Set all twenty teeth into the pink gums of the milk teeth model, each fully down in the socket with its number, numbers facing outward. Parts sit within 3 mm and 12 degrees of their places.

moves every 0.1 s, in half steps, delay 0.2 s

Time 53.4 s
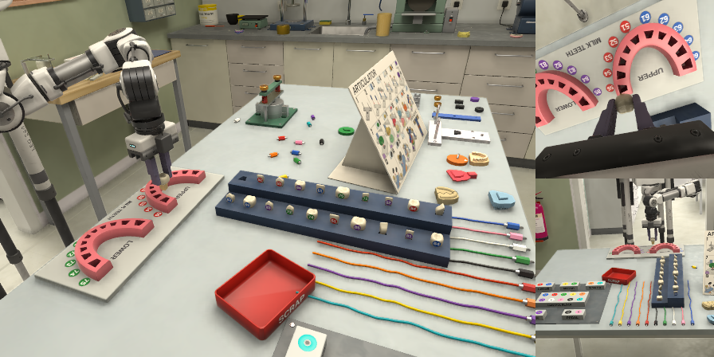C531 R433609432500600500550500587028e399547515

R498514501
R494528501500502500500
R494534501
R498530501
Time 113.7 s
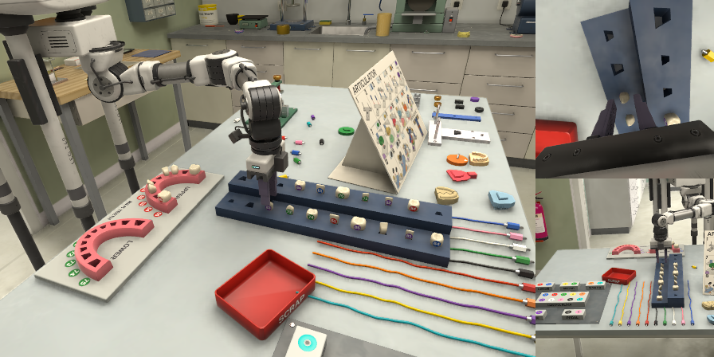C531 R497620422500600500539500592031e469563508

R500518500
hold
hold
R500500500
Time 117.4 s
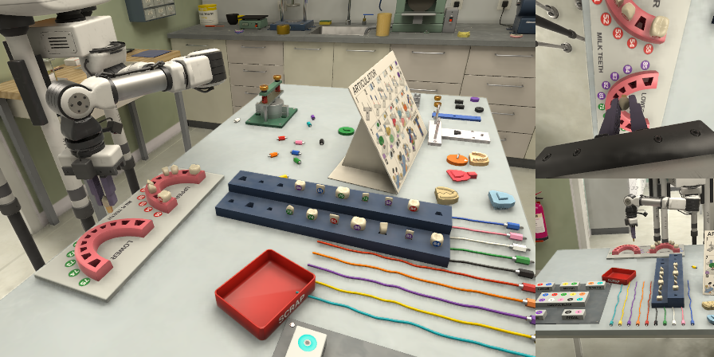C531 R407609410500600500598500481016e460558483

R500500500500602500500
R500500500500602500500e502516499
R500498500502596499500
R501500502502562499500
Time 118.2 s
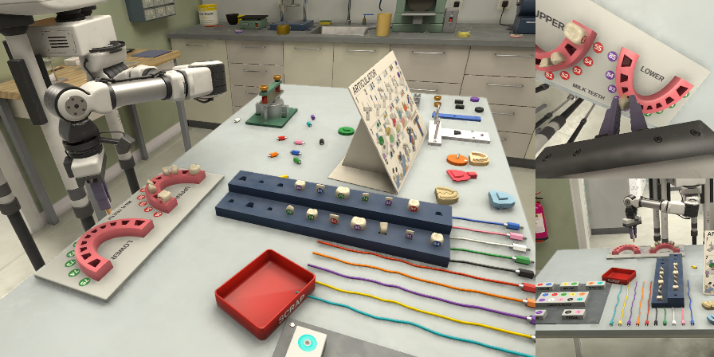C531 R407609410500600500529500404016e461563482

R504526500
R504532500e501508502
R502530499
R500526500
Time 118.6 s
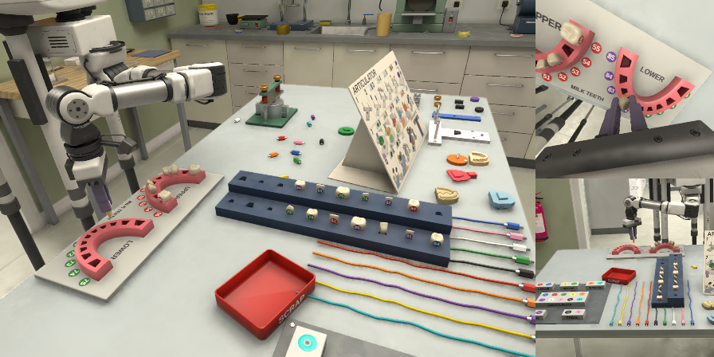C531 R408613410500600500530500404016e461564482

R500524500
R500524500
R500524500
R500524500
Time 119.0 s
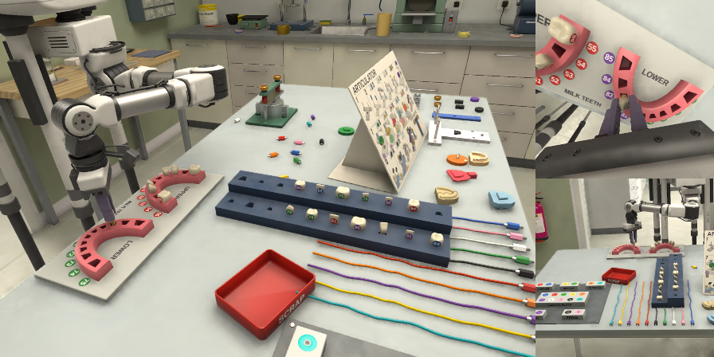C531 R408618410500600500530500404016e461567482

R502522499
R502516499
hold
hold
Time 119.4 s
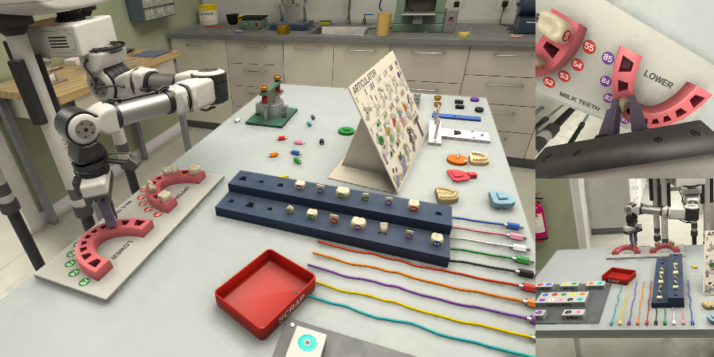C531 R408621410500600500530500404016e461568482

R500504500
R500502500500500500510
hold
hold
hold
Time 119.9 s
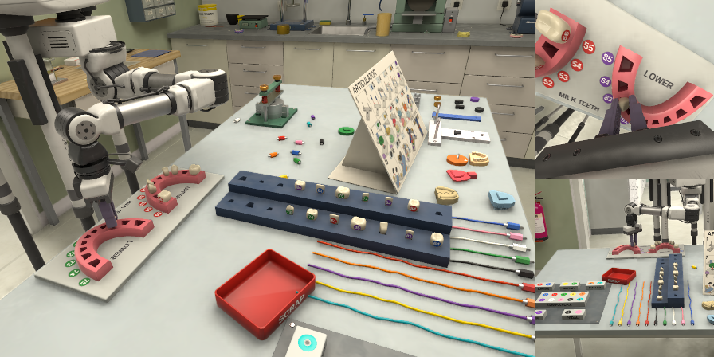C531 R408621410500600500530500404016e461569482

hold
R500498500
R500498500
hold
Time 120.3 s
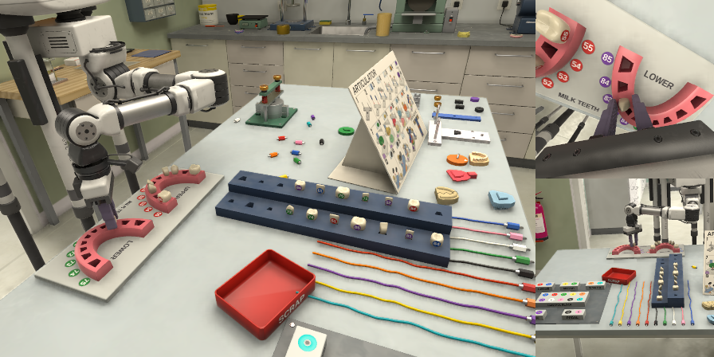C531 R408622410500600500530500404026e461569482

hold
R500486500
R502468499500500500504
R510448501500504500500e501472506
R524438502502510499500e503464512
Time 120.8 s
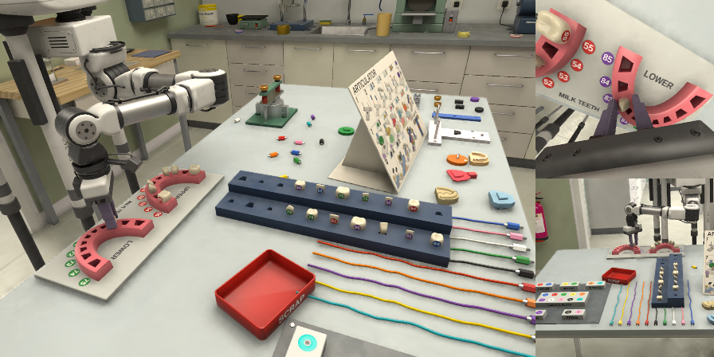C531 R408620410500600499530500404026e461567482

R556448504502514499500e511472531
R586466507501516502500e518488545
R606482509501518502500
R608494510500518500500
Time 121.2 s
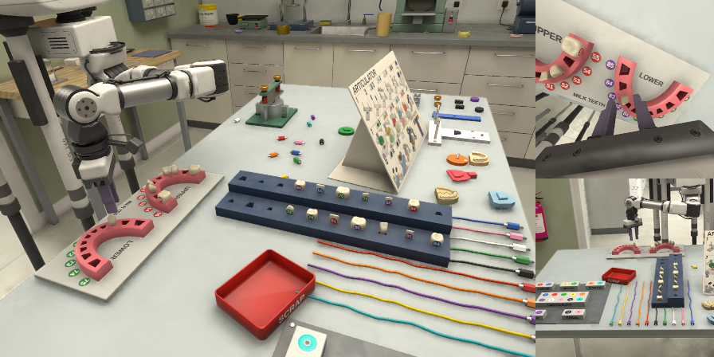C531 R416609410501600500523500403030e463562488

R607500508500518500500
R609500507500518500500e513504541
R609500507500518500500e510498536
R607500508502518499500
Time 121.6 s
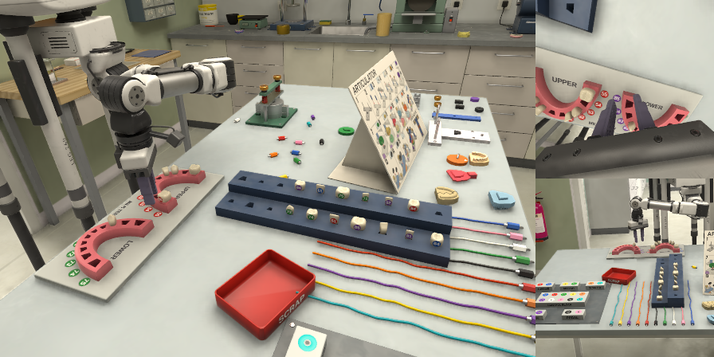C531 R438607412500600500510500400030e467564497

R607502508502518499500
R607500508500520500500
R608500510500518500500e503496512
R607500508500518500500e501494509
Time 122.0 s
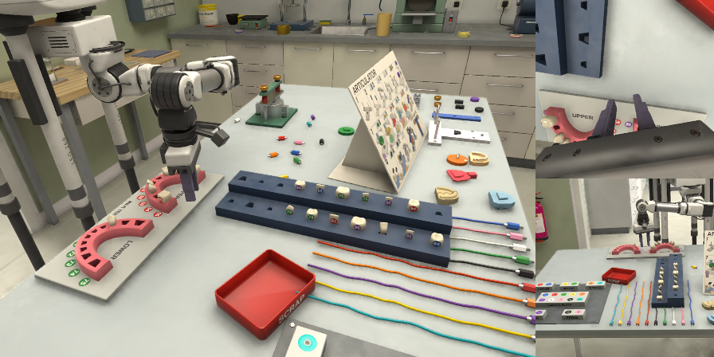C531 R461607413500600500497500400030e468565502

R607502508499518498500e500494500
R606504507499520498500e499500494
R606512507500520500500e496504486
R601522505500518500500e495508480
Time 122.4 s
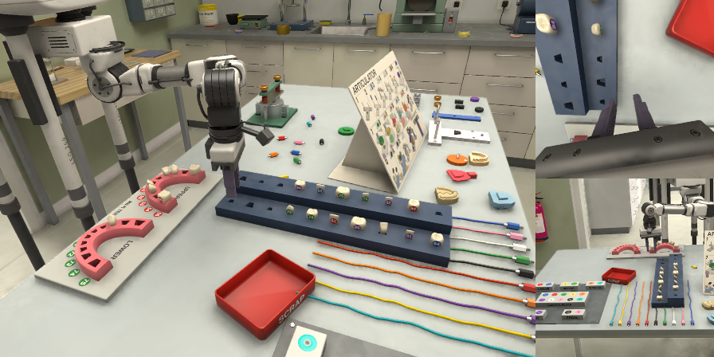C531 R483608415500600500484500401030e468564502

R587534506500518500500e496514477
R570536505500518500500e494514478
R549532504499518498500e497512483
R531522501499518498500e497508490
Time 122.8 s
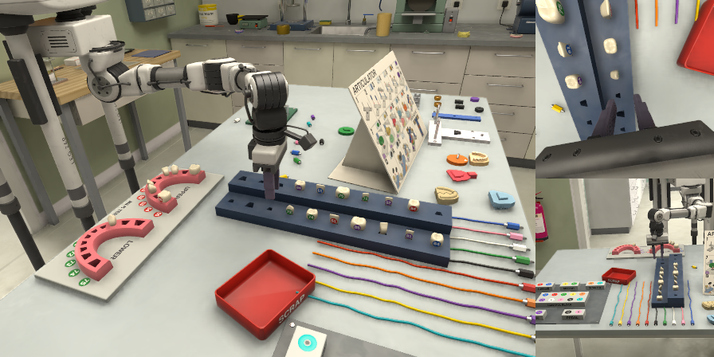C531 R503612417499600500470500404030e467566498

R516510500
hold
hold
hold
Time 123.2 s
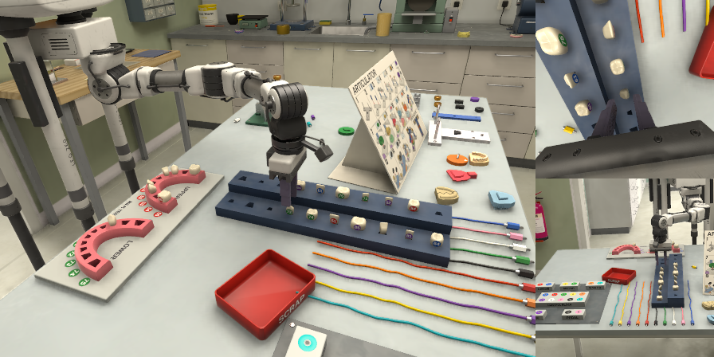C531 R509616417500600500462500408030e466567496

hold
R502512499
R503524498
R502532499
R500532500
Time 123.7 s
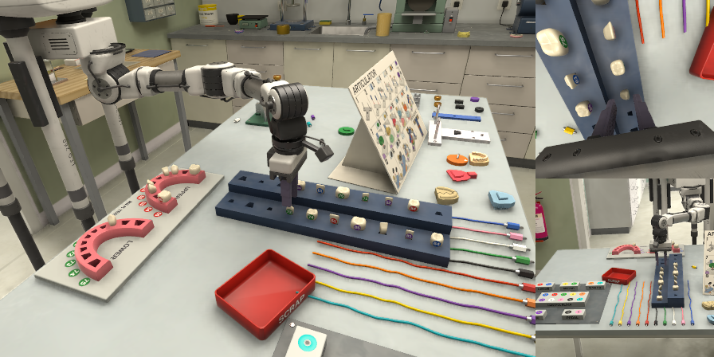C531 R509618417500600500462500408030e466569496

R500526500
R500518500
R500510500
hold
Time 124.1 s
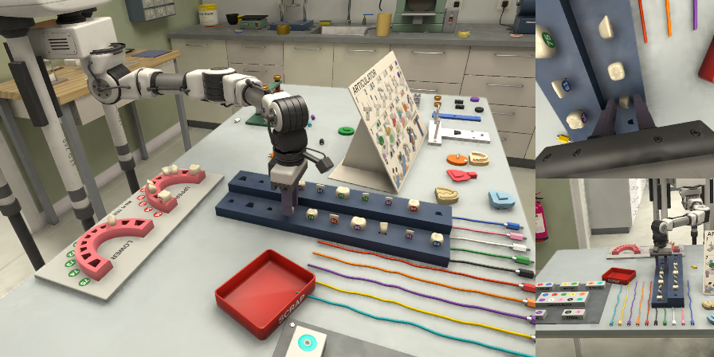C531 R509624417500600500462500408030e466572496

hold
R500500500500500500470
hold
hold
hold
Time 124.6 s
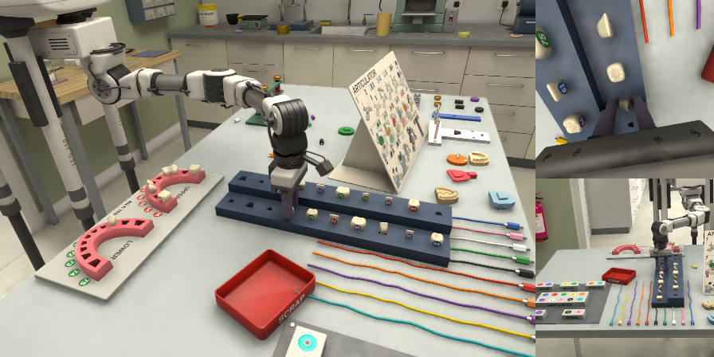C531 R509625417500600500462500408029e466572496

hold
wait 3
R500484500
R500466500
R496440498500504500500
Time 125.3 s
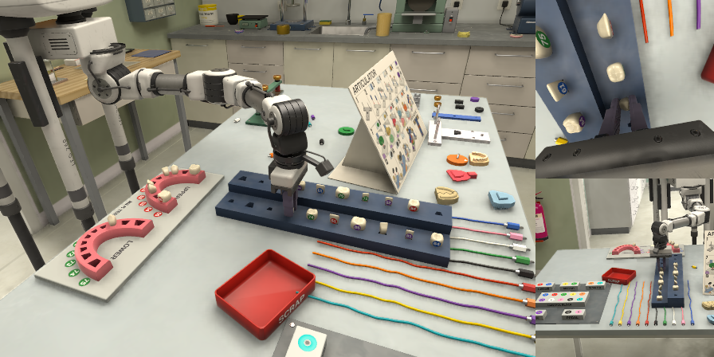C531 R509624417500600500462500408016e466572496

R488424495500508500500e497458495
R464420491500512500500e498456504
R437428484500516500500e498462508
R413452479500516500500e501476509
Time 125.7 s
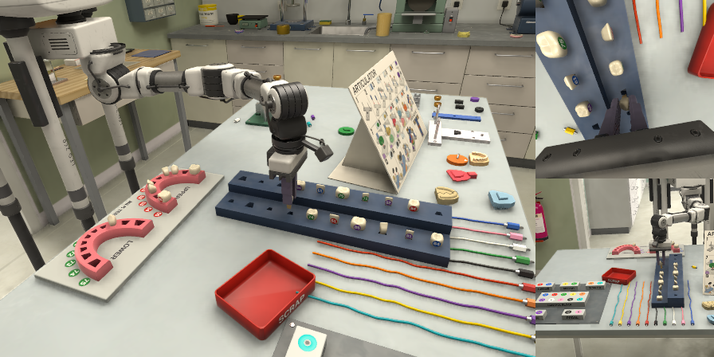C531 R508612416500600500458500409016e466564496

R399474474501516502500
R391490474501516502500
R390500472501516502500
R390502472500516500500e497498490
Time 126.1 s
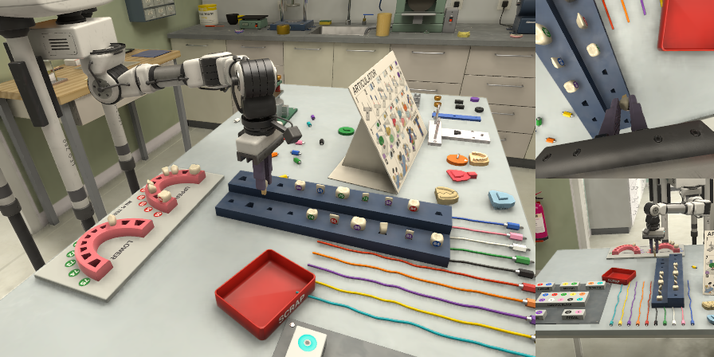C531 R489603412500600500448500414016e466561497

R390500472500516500500e494496482
R391500474500516500500e493498476
R390500472499516503500e491502468
R392500471501516502500e488500468
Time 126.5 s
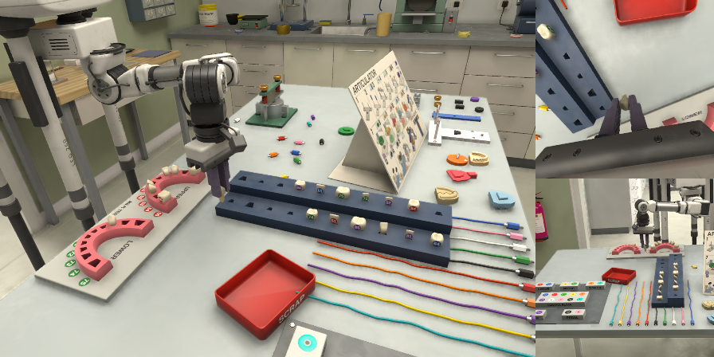C531 R466603406501600500439501421016e465561494

R392500471500516500500e484500458
R390500472500516500500e482496457
R390500472500516500500e479498452
R390500472500516500500e475496450
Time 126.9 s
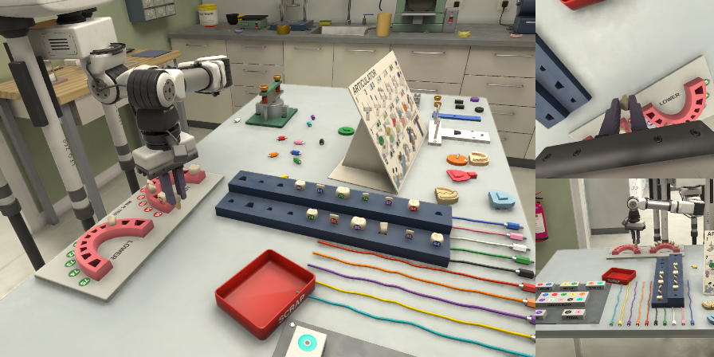C531 R444603400501600500430500429016e462561486

R390502472500516500500e471500443
R391506474501516502500e468504442
R396510473499516503500e465504442
R407520476498516501500e468508449
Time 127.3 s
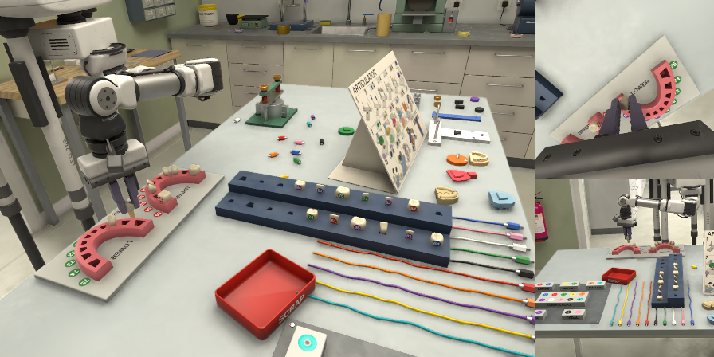C531 R421603395501600500422501437016e456561474

R422526481500516500500e470510457
R445526486500516500500e477508469
R466520490500516500500
R484510496
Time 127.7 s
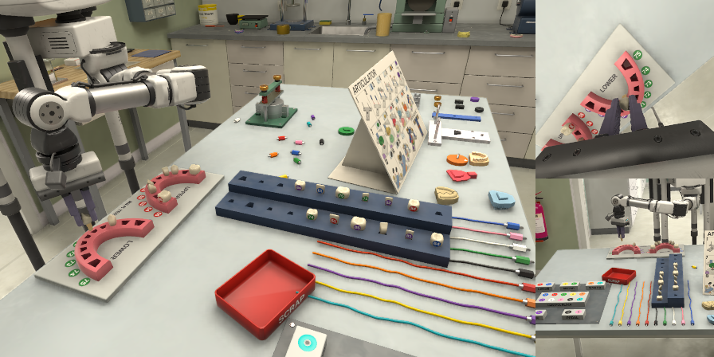C531 R402607391500600501415501447016e450562465

hold
R500502500
hold
R502502499
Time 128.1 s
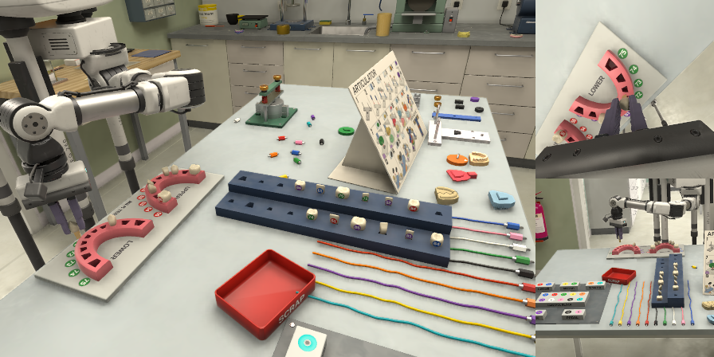C531 R399609390500600500413501452016e449563464

R501512497
R501524497
R501530497
R502530499
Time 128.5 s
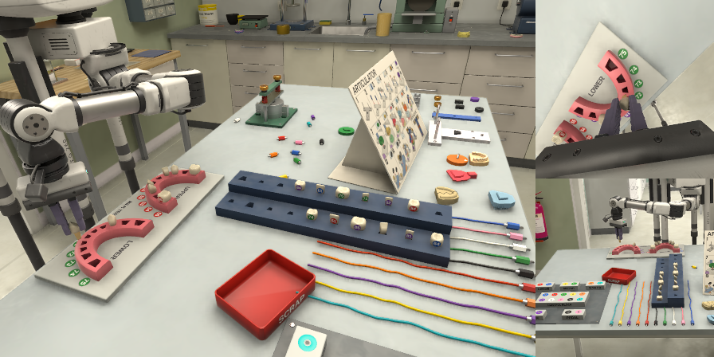C531 R399611389500600500413500451016e449564464

R500526500
R500526500
R500524500
R500524500
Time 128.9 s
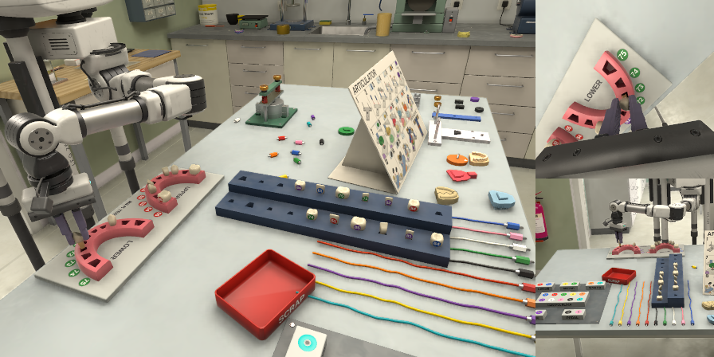C531 R400617389500600500413500451016e449568464

R500524500
R500522500
R500514500
R502508499
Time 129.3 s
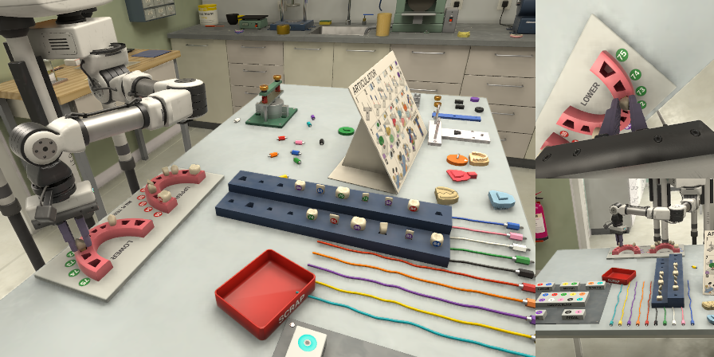C531 R400621389500600500413500451016e449570464

hold
hold
R502504499
R500502500500502500510
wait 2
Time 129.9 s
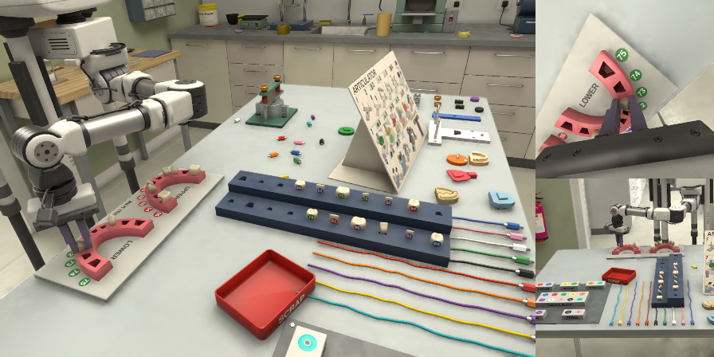C531 R400622389500600500412500452016e450570464

hold
hold
hold
R500498500
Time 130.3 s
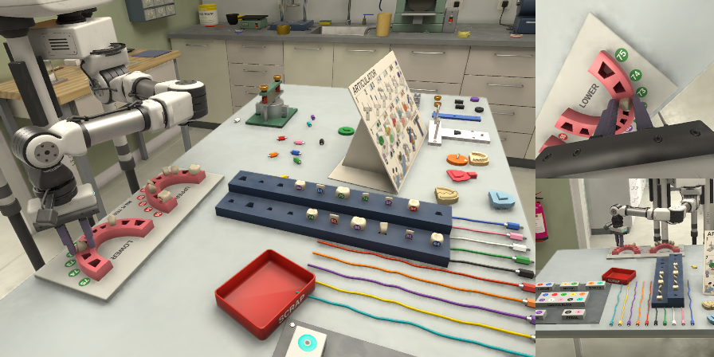C531 R400622389500600500412500452026e450570464

hold
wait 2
R500484500e502486503
R503466501500498500509e502478503
R515444505500494500500e506470510
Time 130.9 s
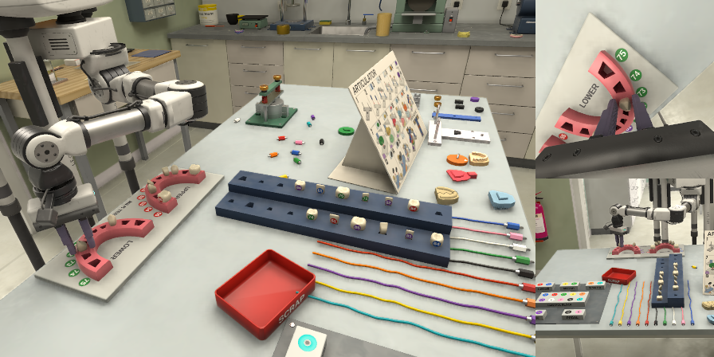C531 R400622389500600500412500452026e450569464

R530436512500490500500e512468521
R563446523500488500500e527474542
R590466535500486500500e540486560
R606486542500484500500e546494573
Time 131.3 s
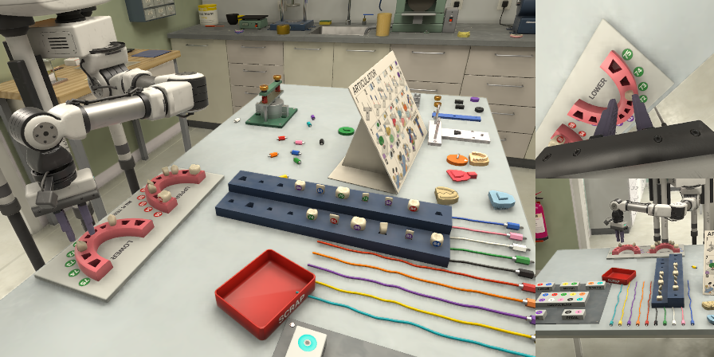C531 R404610391500600500415500448035e452563468

R609496542500484500500e542504571
R611500541501484502500e536504569
R611500541501484502500e532502569
R609502542500484500500e527504565
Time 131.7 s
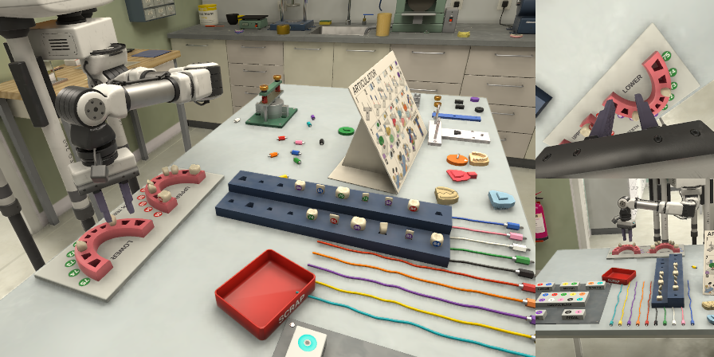C531 R426607399500600500421500439035e461563483

R608500541500484500500e522502561
R608500541502484499500
R609500542502484499500
R609500542500484500500
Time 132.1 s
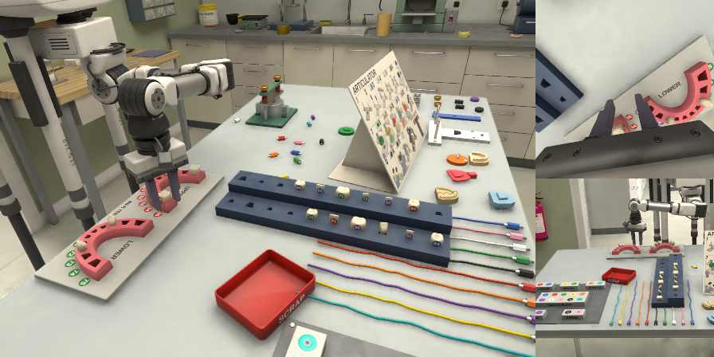C531 R448607407499600500428499430035e466564496

R609500542499484498500e510498545
R609500542499484498500e508494537
R609500542500484500500e505496536
R609500542500484500500e504500523
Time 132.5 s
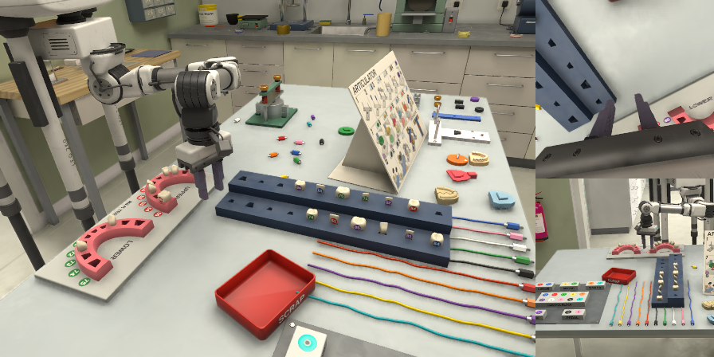C531 R471607416500600500437500422035e468564506

R609500542502484499500e502498522
R606500542502484499500e502498511
R605502540500484500500e500496504
R596508536499484498500
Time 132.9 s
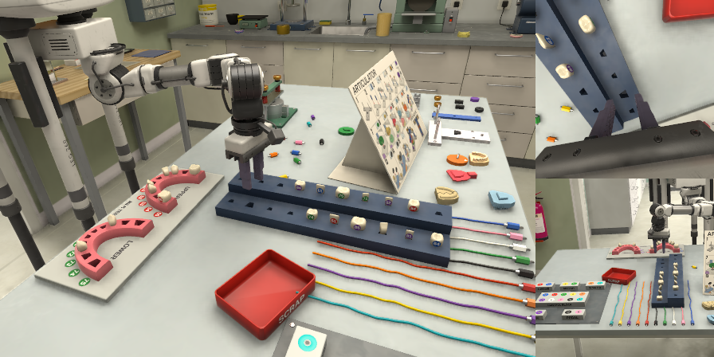C531 R494607425500600500446500416035e469564510

R584510532499484498500
R560514523502484499500
R539514514502484499500
R517510506
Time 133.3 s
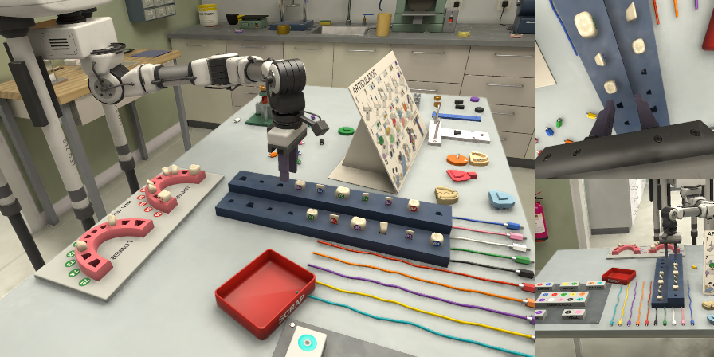C531 R513609432500600500457500410035e469565509

hold
hold
hold
hold
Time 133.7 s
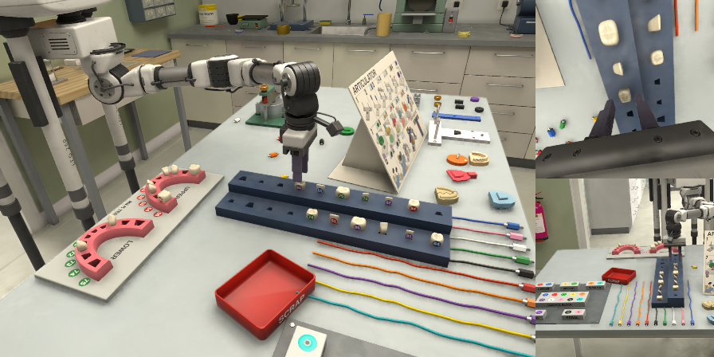C531 R516610433500600500462500408035e469565509

R502510499
R502520499
R502530499498502501500
R502532499
R500526500
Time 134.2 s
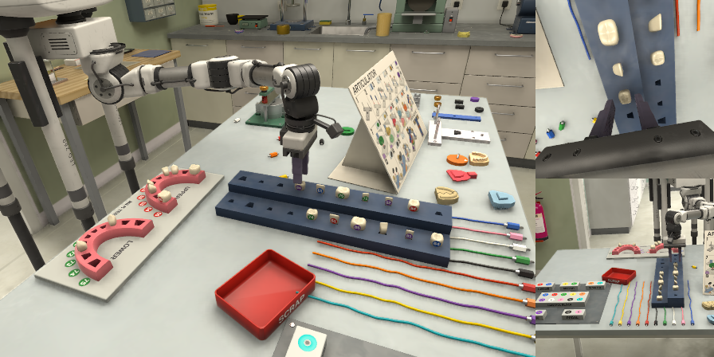C531 R516613433500600500461500408035e469567509

R500518500
hold
hold
hold
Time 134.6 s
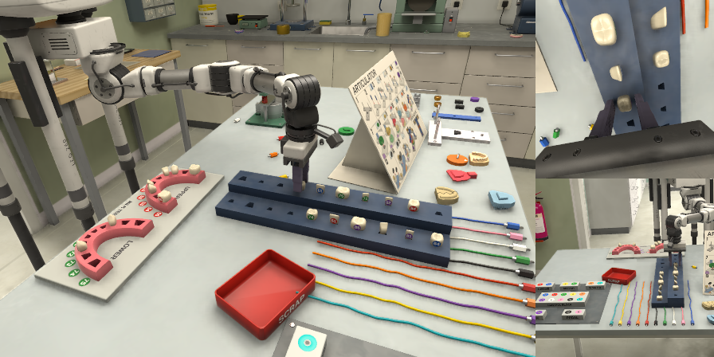C531 R517618433500600500461500408035e469570509

R500500500500500500465
hold
hold
hold
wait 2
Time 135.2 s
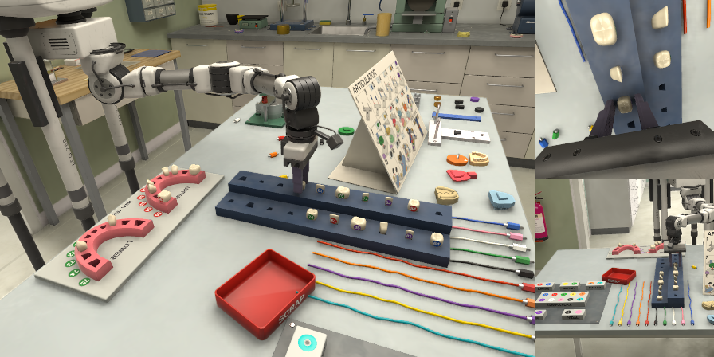C531 R517618433500600500461500408024e469570509

hold
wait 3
R500484500e498484501
R497466499500498500500
R490444499502490499500
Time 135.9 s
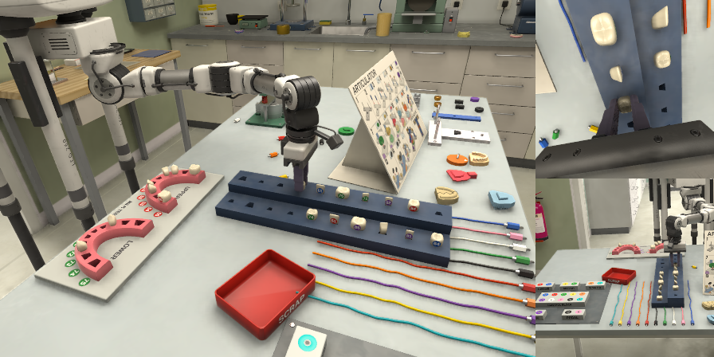C531 R517617433500600500461500408021e469569509

R476432495500480500500
R446440488500472500500
R417458482500466500500e501478521
R398480477502462499500e501486521
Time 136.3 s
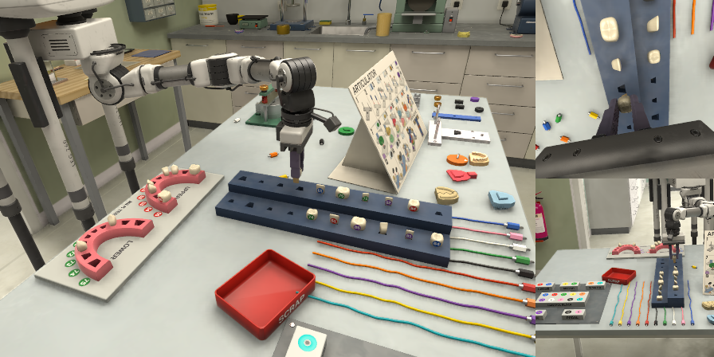C531 R511605432500600500473500404021e469563510

R392492475500462500500e501492513
R390500475500462500500
R391500476500462500500
R390500475500462500500
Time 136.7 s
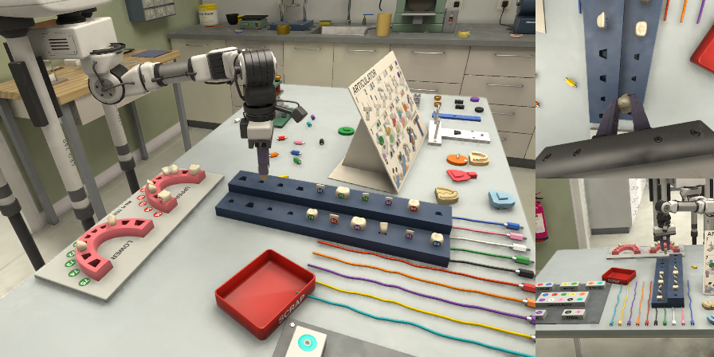C531 R489602427501600500499500400021e469561513

R390500475500462500500e498494485
R391500474500462500500e497490479
R391500474498462501500e495488473
R390500475498462501500e494490466
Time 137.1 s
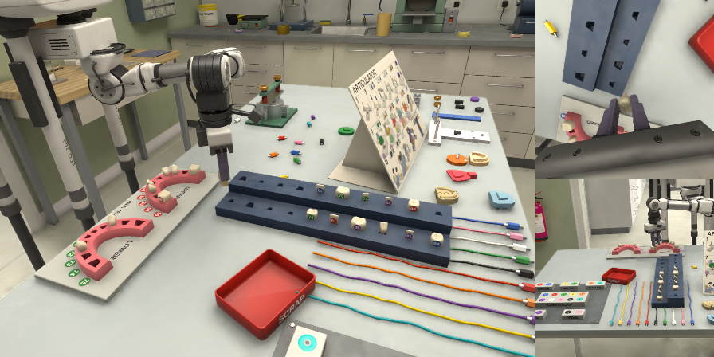C531 R467602422501600500526500403021e469560511

R391500476500462500500e493490465
R390500475500462500500e491490457
R391502474500462500500e488488452
R391506474500462500500e485488446
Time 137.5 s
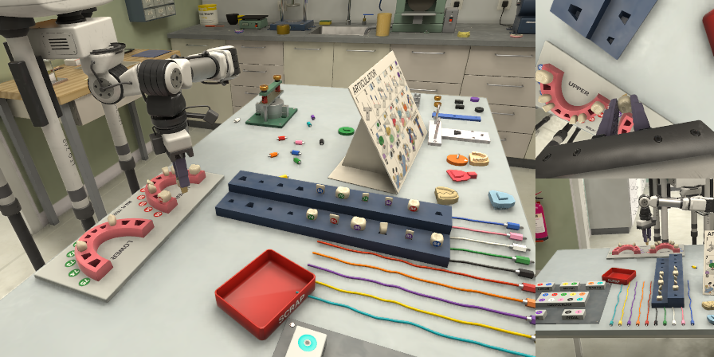C531 R444602417501600500551499414021e467558503

R395512476500462500500e483492445
R406522479498462501500e483498447
R423528483498462501500e485498460
R446526488498460501500
